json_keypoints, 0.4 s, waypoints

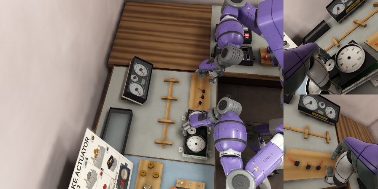R 427 -101 845, -10 4 -99, 89 -44 -11, 11, tips 18 28 106, 18 66 108, 6 43 74, -10 41 66. L 444 150 804, 0 6 -100, -100 -3 0, 83, tips 15 1 124, 21 -98 126, 4 -97 125, -12 -95 121. Camera 472 863 1996, 17 -58 -80, -98 -20 -6
{"right": {"points": [438.3, -106.2, 964.0, 412.6, -94.2, 846.3, 440.7, -108.0, 843.0], "thumb": [17.6, 28.4, 106.0], "index": [17.5, 66.3, 108.1], "middle": [6.3, 43.3, 73.7], "ring": [-10.2, 40.5, 65.6]}, "left": {"points": [443.9, 142.8, 923.6, 392.4, 148.7, 803.6, 495.8, 151.9, 804.0], "thumb": [15.0, 1.0, 124.3], "index": [20.6, -97.9, 126.4], "middle": [3.8, -96.9, 125.2], "ring": [-12.1, -94.7, 121.4]}}

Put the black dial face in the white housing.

{"right": {"points": [437.9, -106.4, 964.1, 412.3, -94.1, 846.4, 440.7, -108.0, 843.1], "thumb": [17.6, 27.6, 106.1], "index": [17.5, 66.2, 108.1], "middle": [6.3, 43.2, 73.6], "ring": [-10.2, 40.5, 65.7]}, "left": {"points": [444.1, 138.0, 912.0, 399.5, 149.6, 792.6, 488.1, 151.9, 792.7], "thumb": [14.1, -15.8, 124.7], "index": [20.6, -92.5, 127.5], "middle": [4.0, -89.8, 125.1], "ring": [-11.8, -92.0, 121.7]}}
